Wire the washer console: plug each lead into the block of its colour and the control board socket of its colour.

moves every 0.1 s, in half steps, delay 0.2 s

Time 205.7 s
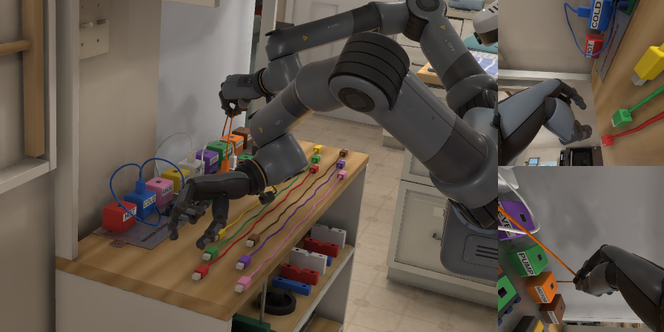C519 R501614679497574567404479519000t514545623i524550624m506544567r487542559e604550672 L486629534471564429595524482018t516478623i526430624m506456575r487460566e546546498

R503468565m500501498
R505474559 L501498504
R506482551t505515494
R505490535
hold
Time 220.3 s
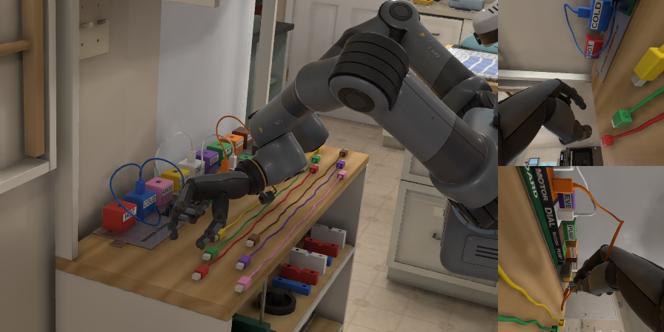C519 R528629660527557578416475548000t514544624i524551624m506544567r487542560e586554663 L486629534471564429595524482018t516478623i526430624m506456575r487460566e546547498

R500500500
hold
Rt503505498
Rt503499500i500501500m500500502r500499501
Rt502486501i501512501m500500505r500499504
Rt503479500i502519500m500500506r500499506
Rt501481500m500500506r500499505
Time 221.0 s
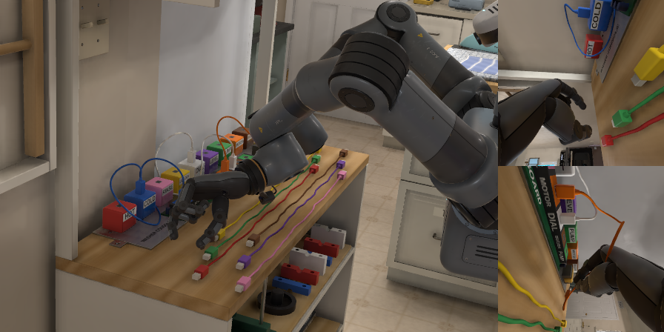C519 R528629659527557577416474548000t515541624i524554625m506544569r487541561e585555662 L486629534471564429595524482018t516478623i526430624m506456575r487460566e546547498

Ri501510500
hold
hold
hold
hold
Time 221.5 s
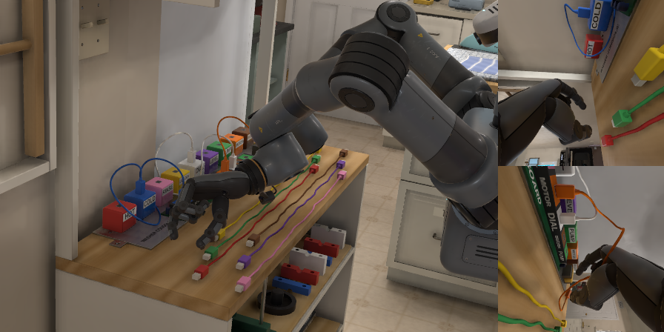C519 R528629659527557577416474548018t516522624i526571625m506544575r487540566e585555662 L486629534471564429595524482018t516478623i526430624m506456575r487460566e546547498

hold
R502500505
R503500510
R505500515
R509500522
R513500534
R518498546
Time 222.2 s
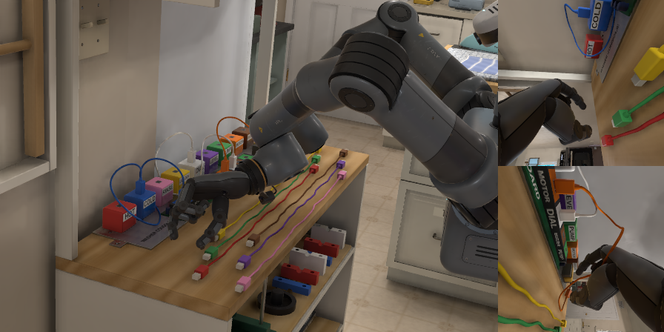C519 R528629660527557577416474548019t516522624i526571625m506544575r487540566e586555663 L486629534471564429595524482018t516478623i526430624m506456575r487460566e546547498

R523496557
R526494560498498499500
R527492562496490499500
R527490562494478500500
R524492557489468500500
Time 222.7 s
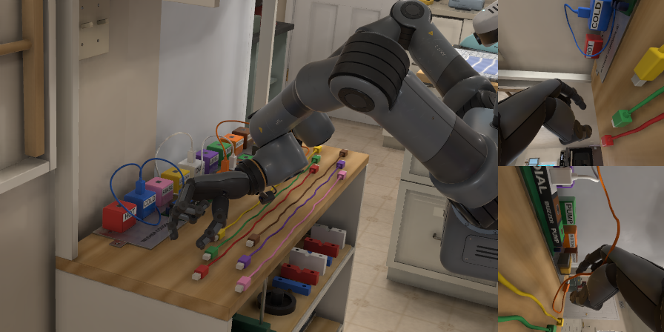C519 R533629673526558577416475548019t516522624i526571625m506544575r487540566e597554671 L486629534471564429595524482018t516478623i526430624m506456575r487460566e546547498

R520498552485460499500e650556561
R513504549485456499500e659586554
R509508552487458502500
R504510554489462502500
R501514551489468500500
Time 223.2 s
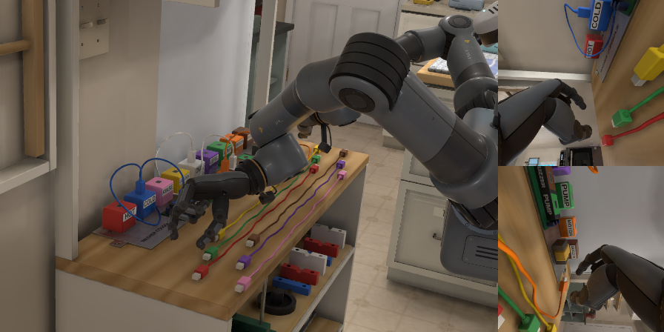C519 R538628688503566575405479522019t516522624i526571625m506544575r487540566e631564686 L486629534471564429595524482018t516478623i526430624m506456575r487460566e546547498

R499514544494480500500
R499510534497490501500
R500506519
hold
hold
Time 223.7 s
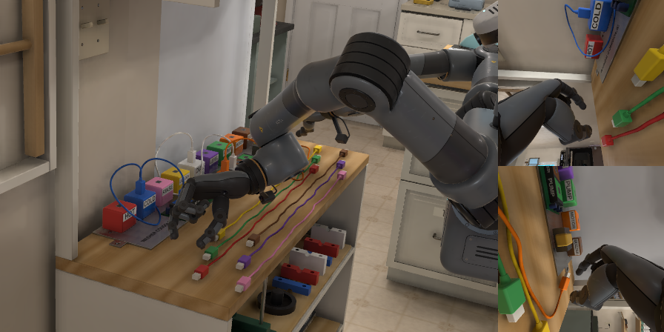C519 R537631700485571569402478501019t516522624i526571625m506544575r487540566e652577686 L486629534471564429595524482018t516478623i526430624m506456575r487460566e546547498

hold
hold
R497498501486512497500
R497496503473526497500
R494494506463538498500
R495494509455544501500
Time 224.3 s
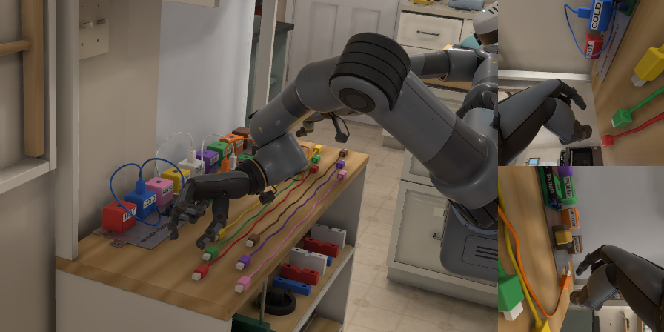C519 R537631701489575565402479508019t516522624i526571625m506544575r487540566e649575687 L486629534471564429595524482018t516478623i526430624m506456575r487460566e546547498

R498494512451548506500
R502496513450550510500
R502498511450550516500
R503500510450548521500
R506502508453548526500
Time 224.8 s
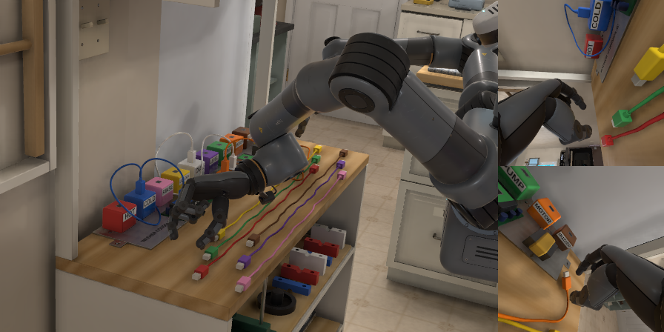C519 R537631702505595532414488550019t516522624i526571625m506544575r487540566e643571687 L486629534471564429595524482018t516478623i526430624m506456575r487460566e546547498

R507502509457546532500
R510504508460546537500
R509504503462546542500
R508508501467544546500
R508514501473542548500
